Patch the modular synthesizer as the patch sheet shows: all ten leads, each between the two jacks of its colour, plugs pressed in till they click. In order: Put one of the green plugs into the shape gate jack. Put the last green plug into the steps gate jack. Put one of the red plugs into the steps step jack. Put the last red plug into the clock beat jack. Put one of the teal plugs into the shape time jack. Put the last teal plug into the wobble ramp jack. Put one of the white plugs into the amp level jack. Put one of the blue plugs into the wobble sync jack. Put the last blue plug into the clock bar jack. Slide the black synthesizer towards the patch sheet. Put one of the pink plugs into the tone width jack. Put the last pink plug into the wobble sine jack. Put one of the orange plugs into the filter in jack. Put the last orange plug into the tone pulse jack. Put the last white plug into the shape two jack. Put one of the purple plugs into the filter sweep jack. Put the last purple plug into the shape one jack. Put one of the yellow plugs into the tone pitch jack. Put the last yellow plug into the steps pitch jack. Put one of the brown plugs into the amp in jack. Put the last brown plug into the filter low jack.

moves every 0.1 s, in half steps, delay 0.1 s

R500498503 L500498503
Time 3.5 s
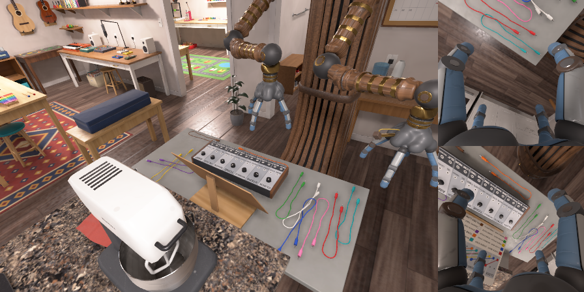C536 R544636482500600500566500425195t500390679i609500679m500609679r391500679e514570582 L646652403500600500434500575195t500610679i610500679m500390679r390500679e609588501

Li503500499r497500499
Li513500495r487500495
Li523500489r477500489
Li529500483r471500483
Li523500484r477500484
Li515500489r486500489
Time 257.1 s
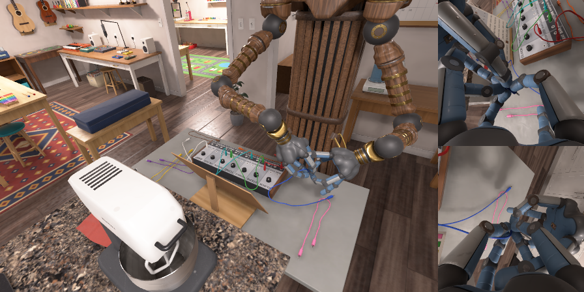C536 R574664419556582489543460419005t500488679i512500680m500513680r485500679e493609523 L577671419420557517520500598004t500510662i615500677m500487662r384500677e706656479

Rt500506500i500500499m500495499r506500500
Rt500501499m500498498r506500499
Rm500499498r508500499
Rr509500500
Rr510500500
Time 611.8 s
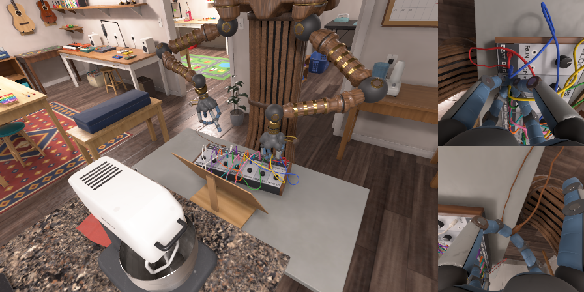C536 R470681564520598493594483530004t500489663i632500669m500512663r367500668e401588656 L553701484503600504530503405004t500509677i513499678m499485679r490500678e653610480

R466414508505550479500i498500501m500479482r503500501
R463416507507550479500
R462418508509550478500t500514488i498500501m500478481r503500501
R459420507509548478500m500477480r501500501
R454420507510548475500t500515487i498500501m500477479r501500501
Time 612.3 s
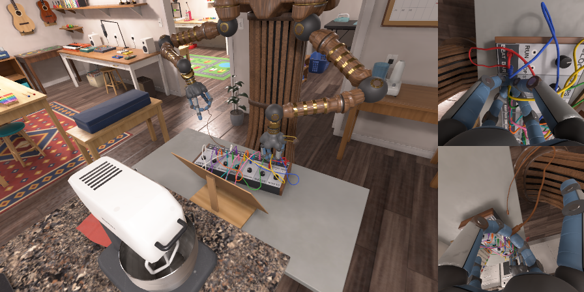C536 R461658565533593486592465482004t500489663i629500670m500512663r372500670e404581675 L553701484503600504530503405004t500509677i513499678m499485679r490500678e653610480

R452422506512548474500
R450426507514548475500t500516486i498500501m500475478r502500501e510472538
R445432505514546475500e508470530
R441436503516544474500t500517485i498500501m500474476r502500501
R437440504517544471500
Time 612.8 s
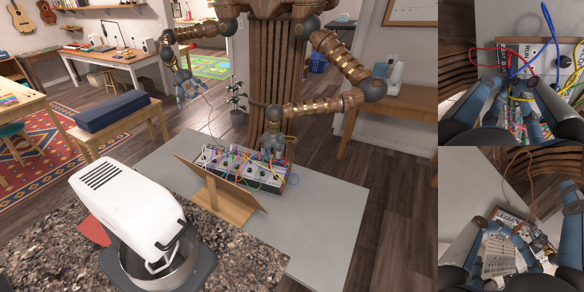C536 R447637567546586479564452441003t500489663i626500671m500512663r374500671e407573686 L553701484503600504530503405004t500509677i513499678m499485679r490500678e653611480

R433444504519544471500t500517484i498500501m500473474r502500501
R430448503520544472500e500476504
R427450501522542471500t500518483i498500502m500472473r502500502e496474496
R425454502523540471500e493474490
R425454502523538471500t500519482i498500502m500471471r502500502e491472487
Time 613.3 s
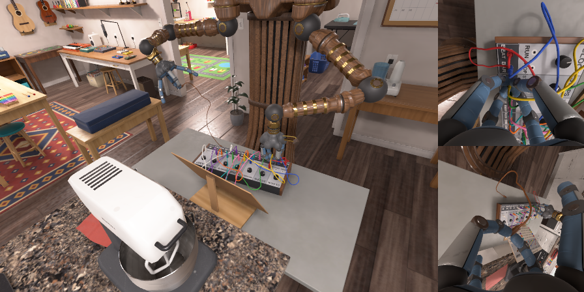C536 R428622567558577473519455413003t500489663i625500673m500512663r375500673e407567688 L553700484503600504530503405004t500509677i513499678m499485679r490500678e653610480

R429454502522536471500e491472487
R436452501521534474500t500520482m500470470r501500500 Le500502500
R440452501522530476500t500520481m500469469e489476479
R445456501520528477500e490480476
R451464500516524479500t500521480m500468467r503500501
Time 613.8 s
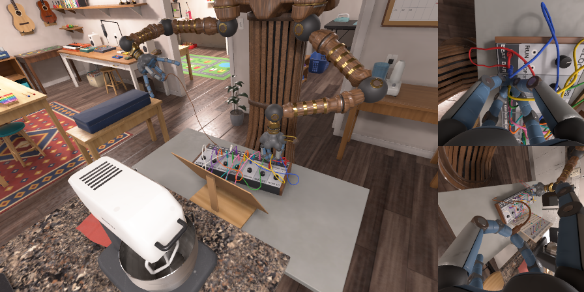C536 R409609567567567468480475405003t500489663i623500674m500512663r377500674e405559685 L553701484503600504530503405004t500509677i513500678m499485679r490500678e653611480

R455462500515520481500
R462464501514518484500t500522479i499500500m500467466r503500502
R469466500512516488500
R478466500510514488500t500522478i498500501m500466464r502500501e494502483
R482468500508510489500t500523478i496500501m500466463r503500501e494516483 Le497502499
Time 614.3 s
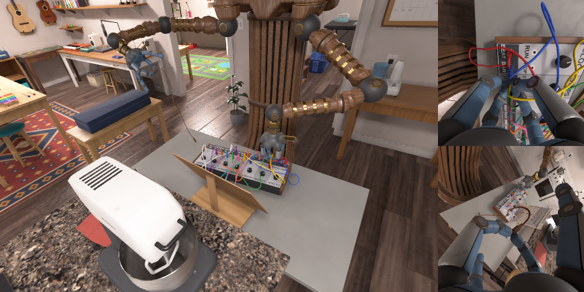C536 R397599567571560463459493409003t500489663i622500674m500512663r380500675e404556680 L553700484503600504530502405004t500509677i513500678m499485679r490500678e653611480

R487470500507508492500e492508484
R494472501506506495500t500523477i496500502m500465462r502500501e496492487 Le495498503
R499482503e498490492
R503482501
R504484498499500498500
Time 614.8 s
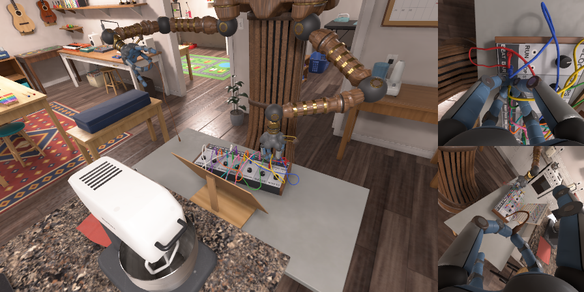C536 R394592567572558462454500411003t500489663i617500677m500512663r384500677e403555679 L553701484503600504530502405004t500509678i513500678m499485679r490500678e653611480

R504492500
hold
hold
hold
hold
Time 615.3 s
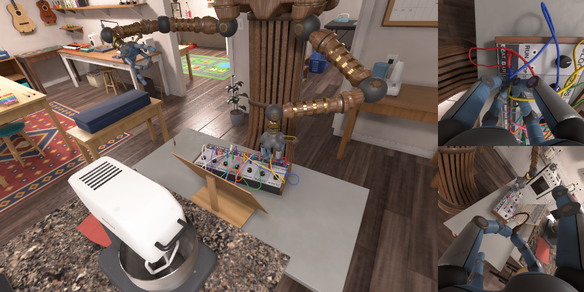C536 R394591567573557462454500411003t500489663i617500677m500512663r384500677e403555679 L553701484503600504530502405004t500509677i513500678m499485679r490500678e653611480

hold
R505496502
hold
R505498502
hold
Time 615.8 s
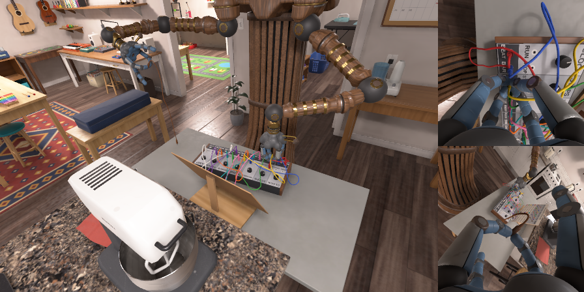C536 R394591567573557462454500411003t500489663i617500677m500512663r384500677e403555679 L553701484503600504530502405004t500509677i513500678m499485679r490500678e653611480

hold
hold
hold
hold
hold
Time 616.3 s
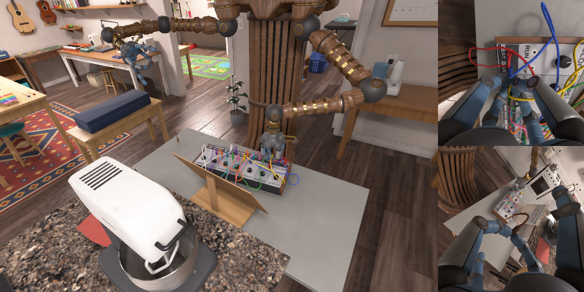C536 R394591567573557462454500411003t500489663i617500677m500512663r384500677e403555679 L553701484503600504530502405004t500509677i513500678m499485679r490500678e653611480

hold
hold
hold
Lt500464469i450500451m501551451r549500451
hold
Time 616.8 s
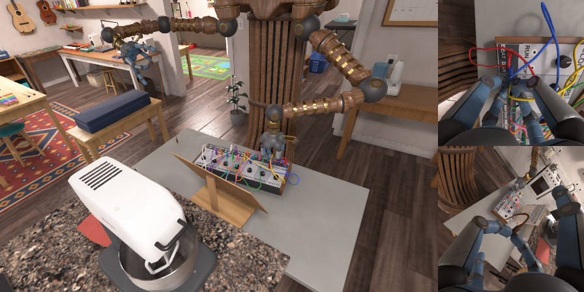C536 R394591567573557462454500411003t500489663i617500677m500512663r384500677e403555679 L553701484503600504530502405004t500509677i513499678m500485679r490500678e653611480

hold
hold
hold
hold
L503500501
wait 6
Lt500465469r548499451
Lt500466471i451501454m501550454r546499454
R506502499 Lt500483488i473500482m500528482r524499482
R512508496 L502500504t500502500i500499500m500501500r498498500
R521520492 Lt500503500i501500500m500499500r497498500
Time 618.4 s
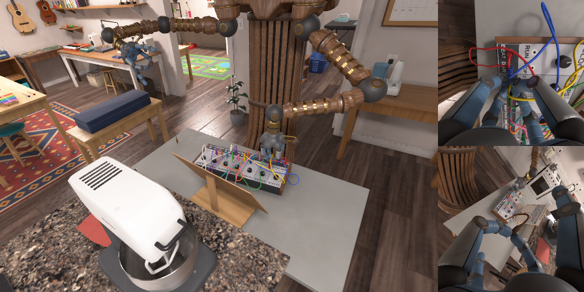C536 R395592566573557462454500411003t500489663i617500677m500512663r384500677e403555679 L553700484503600504531503405006t500510678i514500679m499485679r488500678e653611480

R531534487 L504500503t500503499i502499500m500498500r497498500
R538546481501502502500e499524503 L504498503t500502499i502499499m500498499r497498500
R541550480501506502500e502518508 L503494501t500502499i503499499m500497499r497499499
R544552480501508502500e504520512 L502488499t500510500i509500500m500491500r491500500
R546552480501510502500e505528511 L503482501t500516501i514501501m501486501r486501501
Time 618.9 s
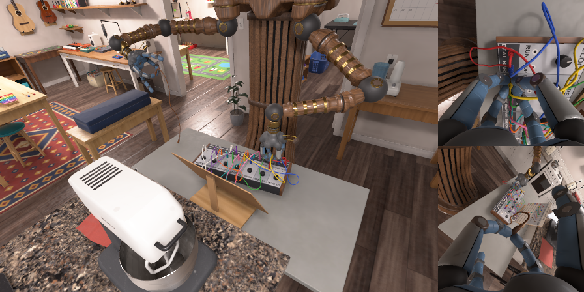C536 R405605561571558460451501413003t500489663i617500677m500512663r384500677e404561682 L553699484503600504531503405016t500516677i518499678m499481678r483498678e654611480

R546550480501510502500e504528509 L503456501t500519502i517501501m501483501r482501502
R544552480499510503500e505522511 L503428501t500514501i513501500r485501501
R544554480499510503500 L496410502504494503500i508500500m500493500
R543550479501510502500 L487396504507484505500
R545552478500510500500 L468400512513474507500r499501500
